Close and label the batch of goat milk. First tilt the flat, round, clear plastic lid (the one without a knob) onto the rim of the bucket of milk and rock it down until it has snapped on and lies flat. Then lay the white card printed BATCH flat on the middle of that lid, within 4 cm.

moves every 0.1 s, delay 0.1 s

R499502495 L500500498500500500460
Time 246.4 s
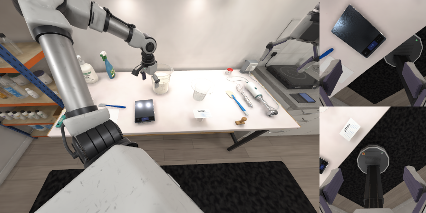C552 R604553335500600500573500432096e577530268 L485605375500600500573500432096e426512339

L504502498500498498500
L510506499500496494500
L517510501500493489500
Re499498499 L523513502500490486500
L527514502500487483500
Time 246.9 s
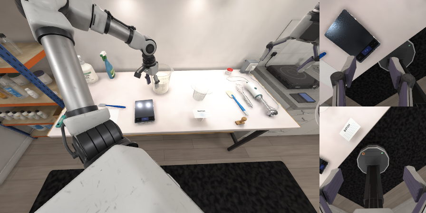C552 R604553335500600500573500432096e577531268 L491609375512599500578491438056e426514341

L528514502500487482500
L528514502500487481500
L528514502499488481500
L529514502499488481500
L531514502500488480500
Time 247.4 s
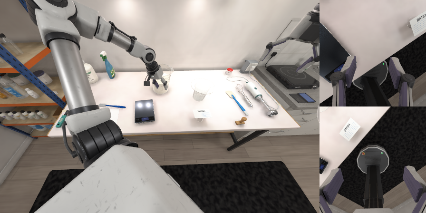C552 R604553335500600499573500432096e577531268 L505616377539592504583466456056e427520345

L531514502501488480500
L532515502501488480500
L532515502500488481500
L532515502500487481500
L531514502501487481500
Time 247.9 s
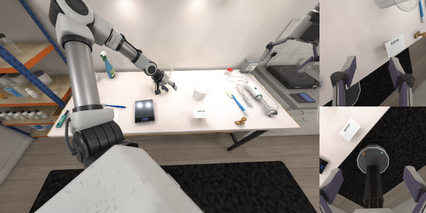C552 R604553335500600499573500432096e577531268 L521623379563576515576442472056e437524352

L531514502500488480500
L531514503499489480500
L532515503498490480500
L534516504497490480500
L536516505495491479500
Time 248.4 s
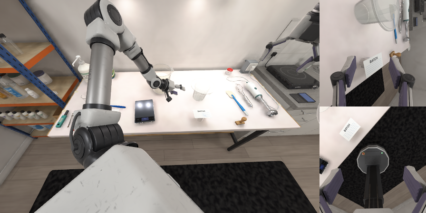C552 R604553335500600499573500432096e577531268 L536630382580554527559420487056e460530358

L538516506493492479500
L539517507492493480500
L536516506492494481500
L532514505493494483500
L524510503495495486500
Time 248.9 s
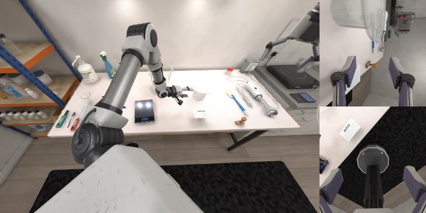C552 R603553335500600499573500432096e576531268 L553637386590532531532405504056e486545359

L517507501496497490500
L509504499498498494500
hold
hold
hold
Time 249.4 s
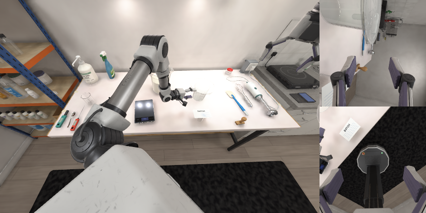C552 R603553335500600499573500432096e576530268 L558639387591524533523403508056e493550358

hold
hold
L501500497
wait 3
L501504503501499498470
L503508507502497497500
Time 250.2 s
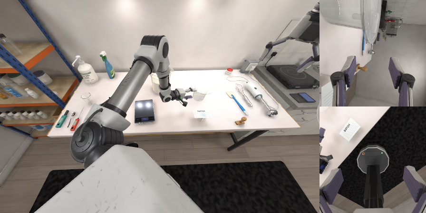C552 R603553335500600499573500432096e576531268 L558639386591524533523403508056e494551358

L504511511503493495500
L504511512504490493500
L505512514504488491500
L505513515505486490500
L506512517506486490500
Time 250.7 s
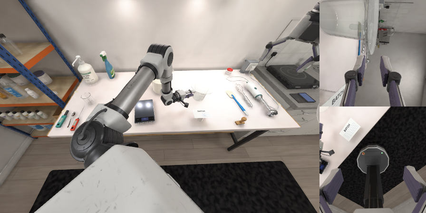C552 R603553335500600499573500432096e576531268 L560644393588513546512401505026e502562356

L507511516506486491500
L510508515504490493500
L512506513502494496500
L511504510
L509502507
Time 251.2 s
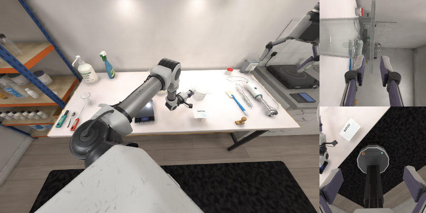C552 R603553335500600499573500432096e576531268 L565649401580500559500400500026e509573353

hold
hold
L500499499
hold
hold
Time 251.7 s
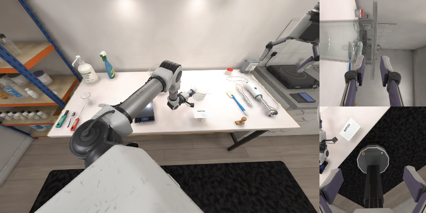C552 R603553335500600499573500432096e576530268 L567649402580500560500400500026e510574352

hold
L500500498500500500474
hold
hold
hold
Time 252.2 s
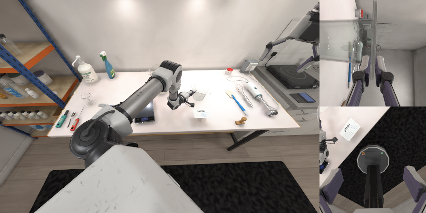C552 R603553335500600499573500432096e576531268 L567649402580500560500400500007e510574352

L499499499
L499493499
L498485499
L495473500500498500500
L489464503499495500500
L479459507498489501500
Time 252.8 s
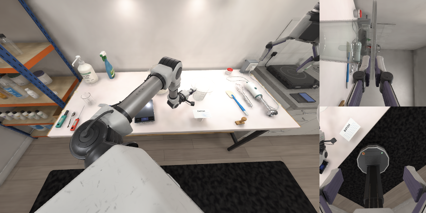C552 R603553335500600499573500432096e576530268 L565642403579501561500400500007e508564353

L470460511497484502500
L463463513496480502500
L461466514495479502500
L460469514495478503500
L459471514495478503500
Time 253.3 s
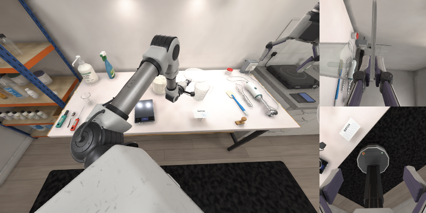C552 R603553335500600499573500432096e576531268 L550624409559508580503400508007e501542351

L457474514495478503500
L455477515495478503500
L453481516495478503500
L451483516496478503500
L455488514497483502500
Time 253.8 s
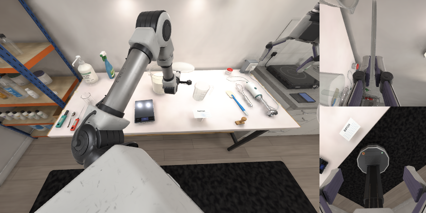C552 R603553335500600499573500432096e576531268 L529613416528518594503402518007e490529350

L461492512498488501500
L472496508
L483497505
L493499501
L498500499
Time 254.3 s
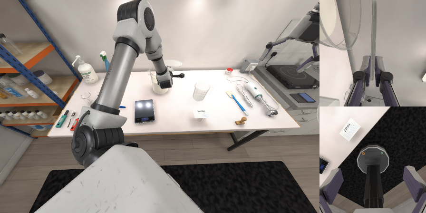C552 R604553335500600499573500432096e577531268 L515610421515521597502402521007e480527352

hold
L500500498
hold
L495501499500499500500
L487504500500497501500
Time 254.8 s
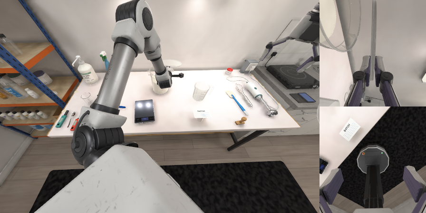C552 R603553335500600499573500432096e576531268 L514610422515521597502402521007e479527353

L477507501501495501500
L468511502501493501500
L467515502500493500500
L473519501500495500500
L483518500
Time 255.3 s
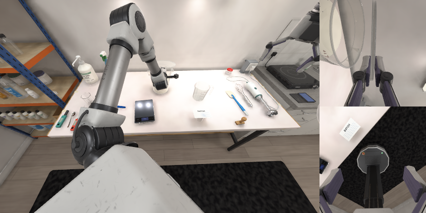C552 R604553335500600499573500432096e577531268 L502615423506521598501402521007e471532358

L493515499
L498511498
L500509496502500500500
L500509495504500500500
L499510494506500500500
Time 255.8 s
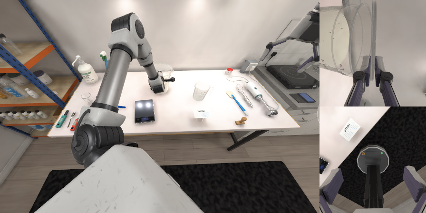C552 R604553335500600500573500432096e577531268 L499622423505518598501402518007e472538360

L499512495507500500500
L500513495507500500500
L500512496507500500500
L500511497506500500500
L500508497505500500500
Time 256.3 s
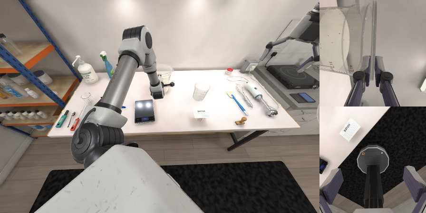C552 R604553335500600499573500432096e577531268 L499627421505508600501400508007e479548362

L500504498
hold
hold
L500499498500500500510
L500498498500500500509
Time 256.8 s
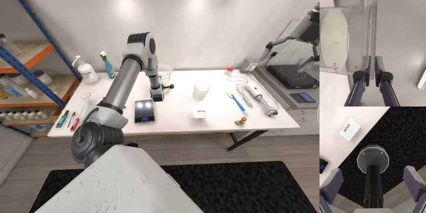C552 R604553335500600499573500432096e577531268 L499629421505505600501400505007e481550362

L500498497
L500498495
L499497490
L499497487
L499498490
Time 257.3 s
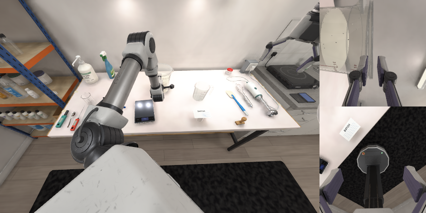C552 R604553335500600499573500432096e577531268 L499627419505505600501400505016e480548362

hold
hold
hold
L500491498500500500484
L500481499498500500500
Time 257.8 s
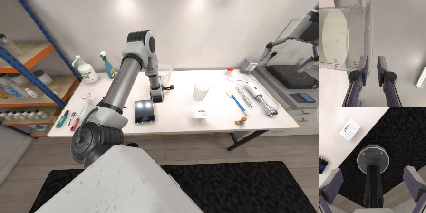C552 R604553335500600499573500432096e577531268 L499627418505505600501400505016e480547362

L500473502493500500500
L500474507488500501500
L501480514485500501500
L502488521483500501500
L502495526481500501500
